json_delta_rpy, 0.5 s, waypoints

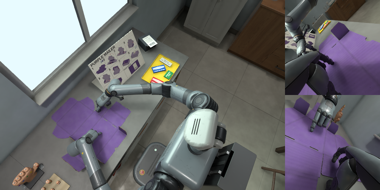R 630 -47 7, 4 12 -99, 35 93 12, 32, tips 17 13 110, 27 79 111, 6 44 75, -13 40 67. L 536 160 17, 11 -3 -99, 0 100 -3, 66, tips 17 11 122, 28 -98 126, 6 -44 75, -13 -40 67. Camera 189 248 1232, 19 -40 -90, -83 -55 6

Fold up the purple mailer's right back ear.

{"right": {"position": {"x": 1.8, "y": 12.4, "z": -6.7}, "rotation": {"roll": 0.0, "pitch": 0.1, "yaw": 0.1}, "thumb": {"thumb_x": -0.1, "thumb_y": -0.1, "thumb_z": 0.0}, "index": {"index_x": 0.3, "index_y": 0.1, "index_z": 0.0}, "middle": {"middle_x": 0.0, "middle_y": 0.0, "middle_z": -0.8}, "ring": {"ring_x": 0.0, "ring_y": 0.0, "ring_z": 0.1}}, "left": {"position": {"x": -2.4, "y": 2.0, "z": -17.1}, "rotation": {"roll": 0.7, "pitch": 0.6, "yaw": 0.4}, "grip": 0.53, "thumb": {"thumb_x": 4.2, "thumb_y": -3.8, "thumb_z": 0.9}, "index": {"index_x": -0.6, "index_y": 9.4, "index_z": 1.7}, "middle": {"middle_x": 0.0, "middle_y": 0.0, "middle_z": 0.1}, "ring": {"ring_x": 0.0, "ring_y": 0.0, "ring_z": 0.4}}}
